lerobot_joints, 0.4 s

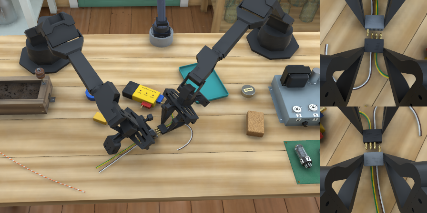R joints 31 50 58 36 73 83, 484 -86 812, -25 50 -83, 90 44 0, 35. L joints 50 45 66 10 39 157, 456 -29 813, 24 -45 -86, -91 -42 -3, 35. Camera 1097 -137 1737, -62 8 -78, 10 99 2
{"right_j1.pos": 30.8, "right_j2.pos": 50.0, "right_j3.pos": 58.4, "right_j4.pos": 35.7, "right_j5.pos": 72.6, "right_j6.pos": 83.2, "right_grip.pos": 52, "left_j1.pos": 49.5, "left_j2.pos": 45.4, "left_j3.pos": 65.7, "left_j4.pos": 10.2, "left_j5.pos": 39.1, "left_j6.pos": 157.5, "left_grip.pos": 53}

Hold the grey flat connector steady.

{"right_j1.pos": 30.7, "right_j2.pos": 50.0, "right_j3.pos": 58.3, "right_j4.pos": 35.7, "right_j5.pos": 72.7, "right_j6.pos": 82.9, "right_grip.pos": 37, "left_j1.pos": 48.2, "left_j2.pos": 33.4, "left_j3.pos": 80.9, "left_j4.pos": 12.3, "left_j5.pos": 36.4, "left_j6.pos": 154.0, "left_grip.pos": 37}
